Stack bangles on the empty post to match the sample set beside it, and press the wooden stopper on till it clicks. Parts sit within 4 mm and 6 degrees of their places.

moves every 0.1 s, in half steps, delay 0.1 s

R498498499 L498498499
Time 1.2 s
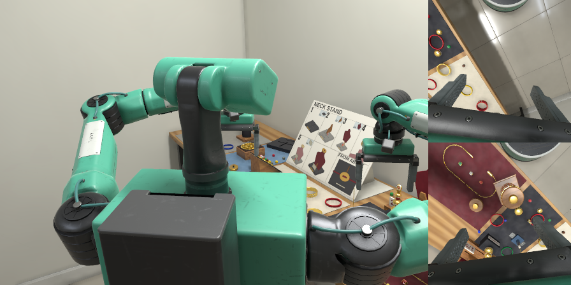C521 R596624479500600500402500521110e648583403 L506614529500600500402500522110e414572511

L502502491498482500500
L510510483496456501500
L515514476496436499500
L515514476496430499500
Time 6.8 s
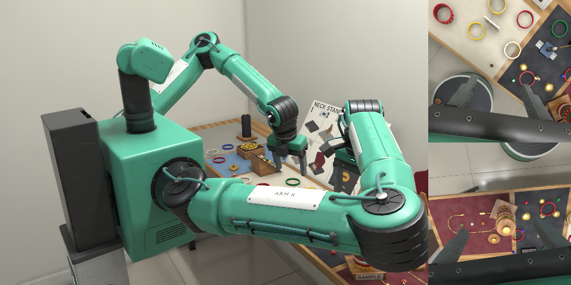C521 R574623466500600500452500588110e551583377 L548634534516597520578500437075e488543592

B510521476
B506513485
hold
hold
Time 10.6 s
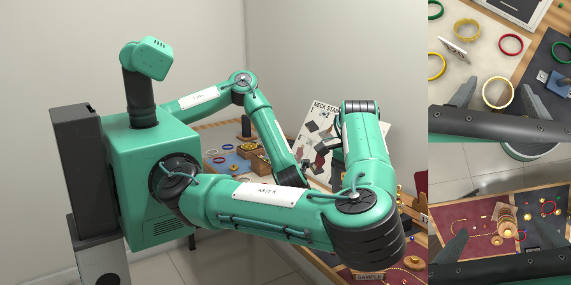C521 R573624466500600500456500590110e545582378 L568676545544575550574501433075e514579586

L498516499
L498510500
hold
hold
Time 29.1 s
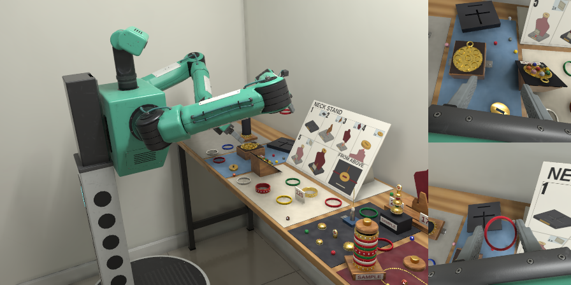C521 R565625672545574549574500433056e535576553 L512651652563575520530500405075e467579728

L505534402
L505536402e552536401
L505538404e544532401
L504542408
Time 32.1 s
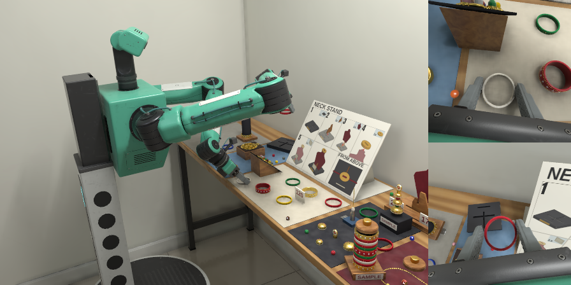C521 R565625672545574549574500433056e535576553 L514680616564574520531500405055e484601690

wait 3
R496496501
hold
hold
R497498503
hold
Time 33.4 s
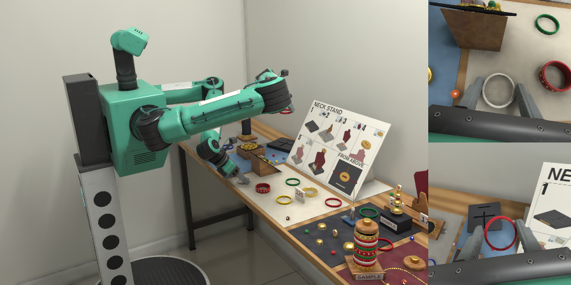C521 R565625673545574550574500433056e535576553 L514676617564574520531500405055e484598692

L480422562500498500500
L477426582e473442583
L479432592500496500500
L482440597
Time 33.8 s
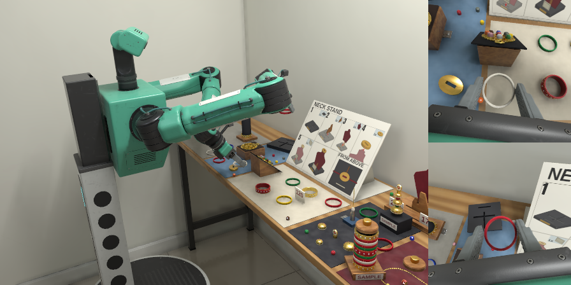C521 R565625673545574550574500433056e535576553 L510661630564574521531500405055e478586708

L487444600500496500500
L492446603502496500500e440458601
L496448604502494500500e434460594
L500448603500494500500e426464594
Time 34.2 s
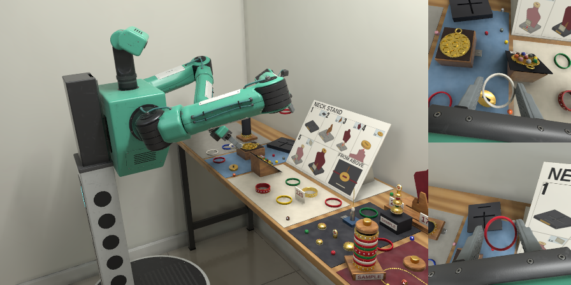C521 R565625673545574549574500433056e535576553 L508649651563574523534500406055e466578729

L504450602500494500500e421472591
L509452603e416476584
L511454604500496500500
L517452603500494500500
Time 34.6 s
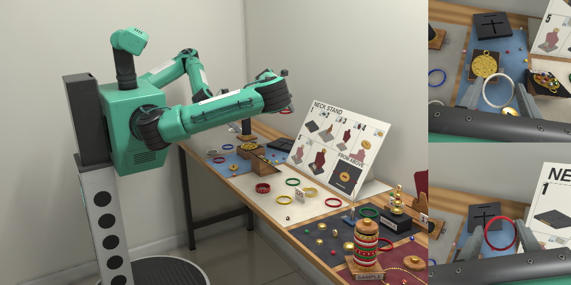C521 R565625673545574549574500433056e535576553 L510639672562574525537500407055e449572747

L521452602
R498498499 L525454603500496500500e420494552
L527456601500494500500e428494542
L530456600502494500500e438496534
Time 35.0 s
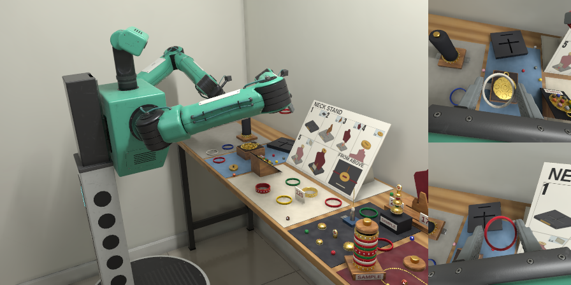C521 R565625673545574549574500433056e535576553 L515630694561575526540500408055e432571759

L534456599502496500500e445502530
L537456600500496500500e452502524
L538458596500494500500
L542456595
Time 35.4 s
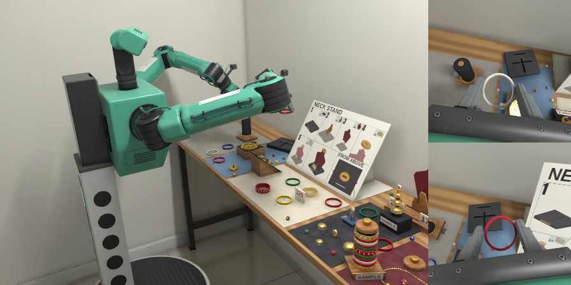C521 R565625673545574549574500433056e535576553 L523621715560575529543500410055e421571764

R496498501 L544456594501496498500
R484502520 L546458594501494498500
R472508546 L547458593e501496498
R458514572 L549456593500496500500
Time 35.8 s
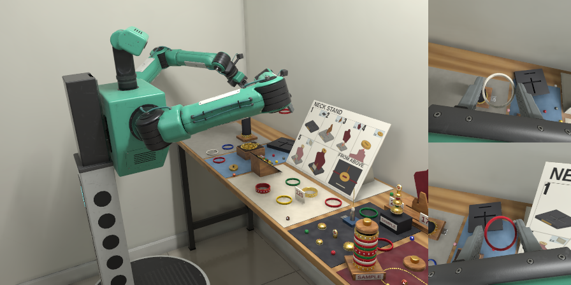C521 R563625676545574549574500433056e535576558 L532612735559574531546500411055e419571765

R449516587e499500591 L547456591500496500500
R444516592e496502600 L547456591500496500500
R445518594e491506599 L547454591501496498500
R444518592e486510602 L546454588501496498500
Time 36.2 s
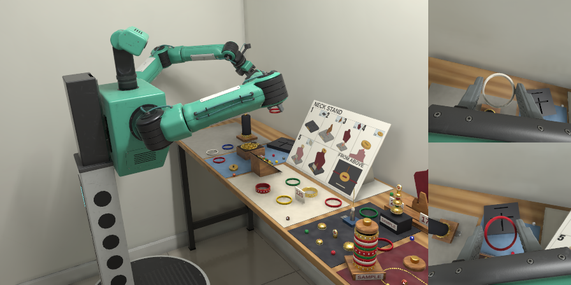C521 R553629694545575549574500433056e534576577 L543604755558575532548500413055e422570763

R445518594e480512604 L541454585502496500500
R444516592e475514601 L529460569
R444518592e471520600 L519470551502498500500
R444518592e464520599 L508482525
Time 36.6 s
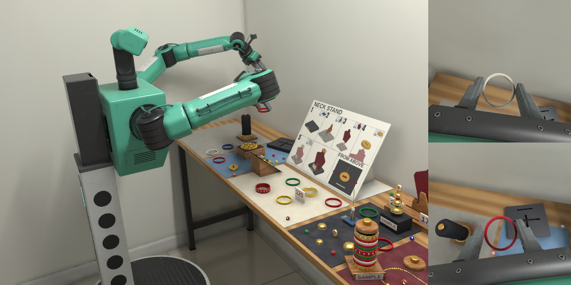C521 R542633714545575549574500433056e529578598 L551596771557575533550500413055e427570761

R444518592
R448518589 L499496496
R449518585
R457516570
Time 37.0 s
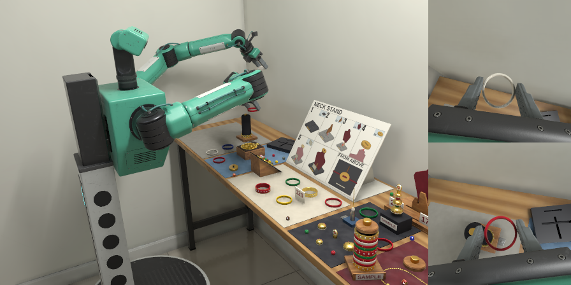C521 R531638734545575549574500433056e520583618 L552594774557575534550500414055e428569760

R469510549 L499498496
R483506523
hold
hold
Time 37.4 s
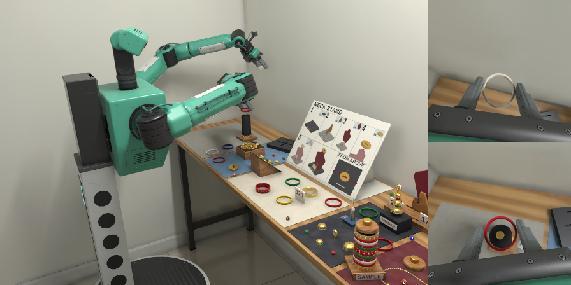C521 R526640743545575549574500433056e515585625 L552594774557574534551500414055e428569760

R500496498
hold
hold
hold
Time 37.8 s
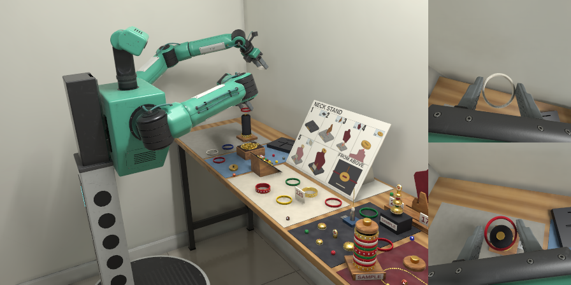C521 R526640743545575549574500433056e515585625 L552594774557574534551501414055e428569760

R501498494 L499496494
R500498492
L499496494
hold
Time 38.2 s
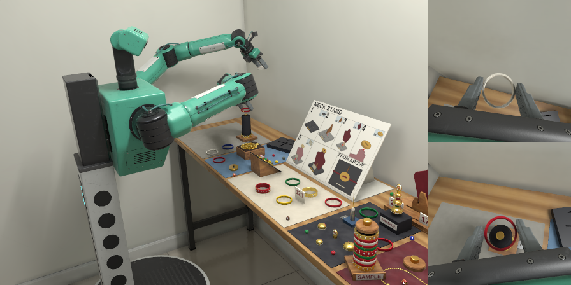C521 R526640743545575549574500433056e516585624 L552594773557574534551501414055e428569760

hold
R498500499
R496502501
R496508501
R496512499
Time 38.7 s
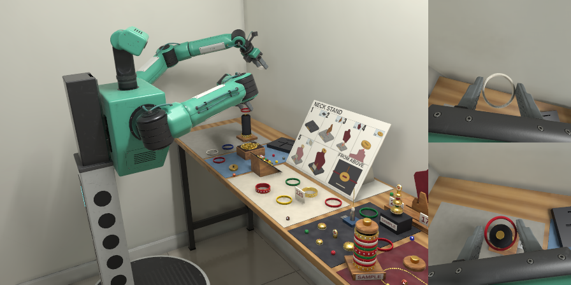C521 R525641743545575549574500433056e515586625 L552594773557574534551501414055e428569760

R495520497
R497528497
R499538496
R500542498
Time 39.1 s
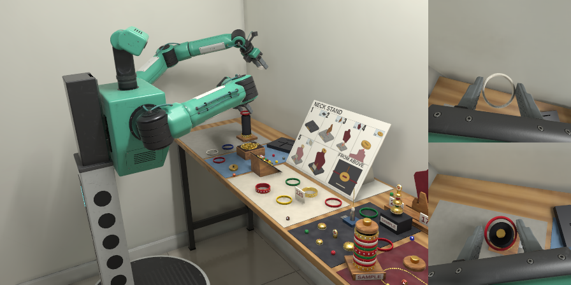C521 R525646743545575549574500433056e515589625 L552594773557574534551501414055e428569760

R498548499
R499554496e496528509
R499558496
R499560496
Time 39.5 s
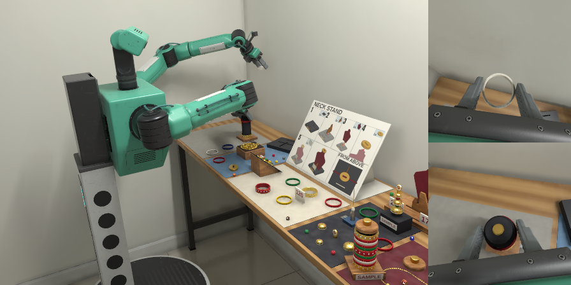C521 R525657743545574549574500433056e515595627 L552594773557574534551501414055e428569760

R499556496
R499546496
R500534498
R497524497500500500519
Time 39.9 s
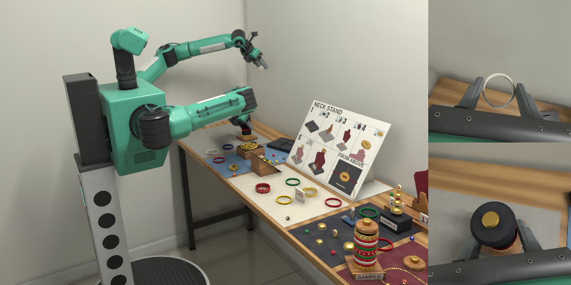C521 R525669743545575549574500433056e514601628 L552594773557574534551501414055e428569760

R499510496
hold
R500498498
hold
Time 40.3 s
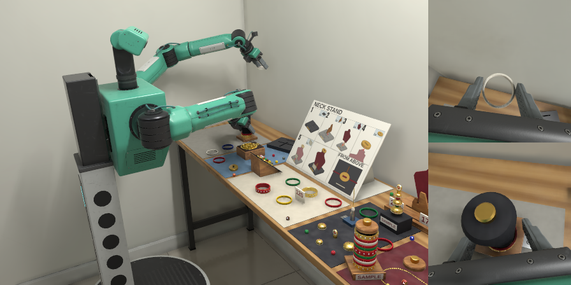C521 R525671743545575549574500433075e514602628 L552594773557574534551501414055e428569760

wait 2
R486484475
R477470448
R481454422502502500500
R493448403500506502500e545450431 L498500492
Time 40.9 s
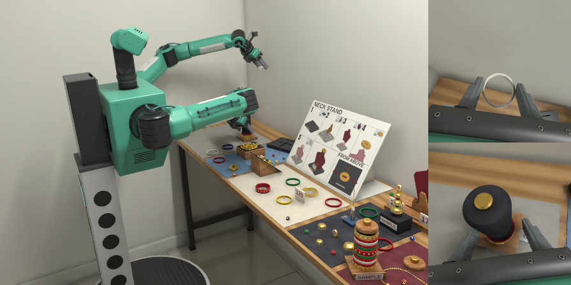C521 R522668737545574549574500433075e520597621 L552594773557574534551500414055e428569760

R507446395500510502500e545448421 L487518481500496498500
R521446392500512500500e540454420 L474540467500492498500
R530448394500512500500e537458415 L462562454500488500500
R536450394498514500500e532458412 L455572441500486500500
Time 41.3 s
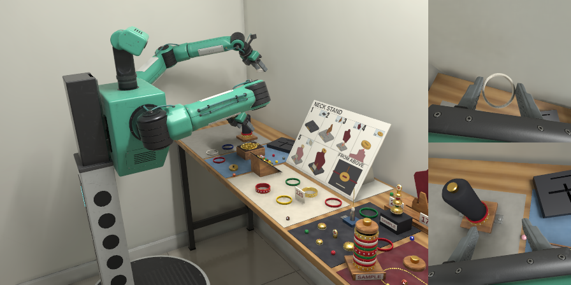C521 R524657716548574547569501428075e528586604 L548600769557574536554500416055e424571763

R541454391498514500500e528466411 L449582434498484500500
R544456395500514500500e524468406 L449582434498482500500
R548456394500514500500e520468403 L448584437500482502500
R548458394498516500500e515472402 L450582438500482502500
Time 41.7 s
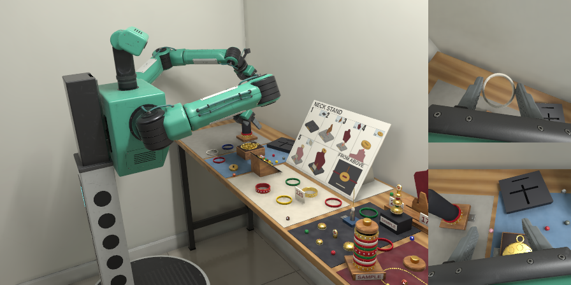C521 R533648694552574542562501422075e533579584 L538618756552574542564499423055e421574765

R548458394498516500500e510478405 L452584440500482500500
R549460396500516500500e505480402 L455582443500484500500
R551462395500516500500e500482399 L464570455500488500500
R551464395500516500500e495486402 L476552469500492500500
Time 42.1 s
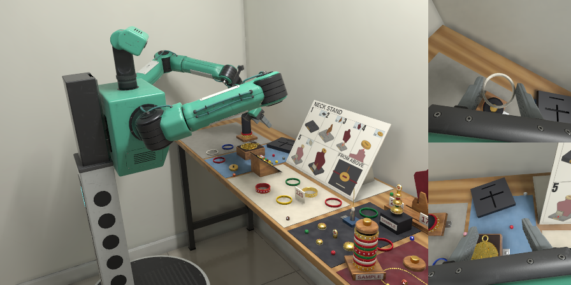C521 R543639673557574536553501415075e535574563 L529635745547574549572500431055e424579765

R551464395500516500500e490488401 L486528485
R550466393500516500500e486492400
R550468393498518500500e483496405 L498498499
R550468393498518500500e479502406
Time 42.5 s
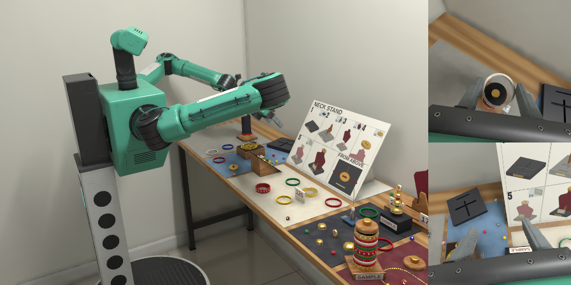C521 R554632651560574530543501410075e532572542 L526640742546574550574500433055e425580765

R549470396500518500500e475502414
R548472394500516500500
R548472394500516500500
R548474394500518500500e467512422
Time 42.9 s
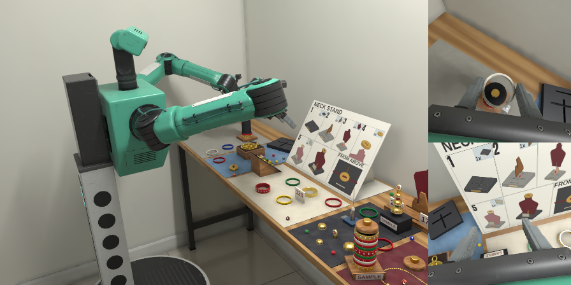C521 R565627629563575522532501405075e525574522 L526640742546574550574500433055e425580765

R548476392500518498500e463512425
R546478392498518499500e464518428
R545480390498518500500e463522433
R546482392500518500500e462522437
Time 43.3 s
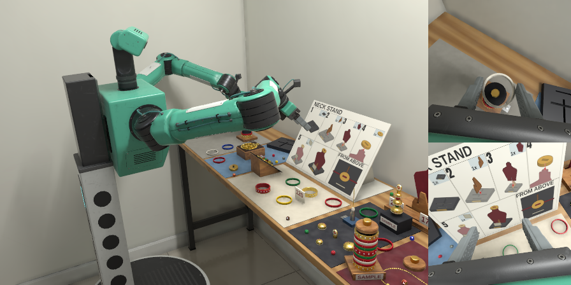C521 R575622606565574514520501402075e517577506 L526640742546574550574500433055e425580765

R545484390500516500500e461524442
R543486391500516500500e462526447
R543488389500518498500e463528451
R541492389498518499500e464528455
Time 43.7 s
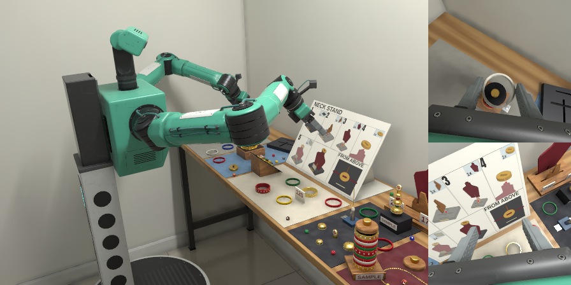C521 R585619583566575506508501400075e508583494 L527640742546574550574500433055e425580765

R539496390498516500500e466526461
R539498388500516500500e467526465
R537502388500516498500
R536506386500516498500
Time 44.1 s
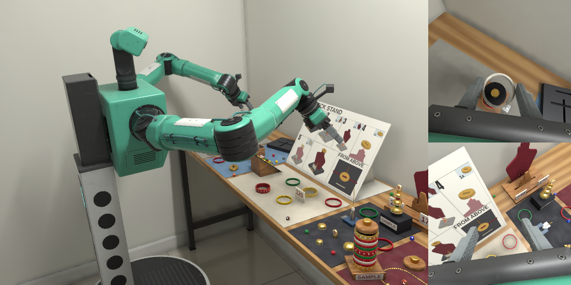C521 R593619560566575498496501400075e501589485 L527640742546574550574500433055e425580765

R534514387500516500500
R533520389500516500500
R531528390498516500500
R525528401498514499500
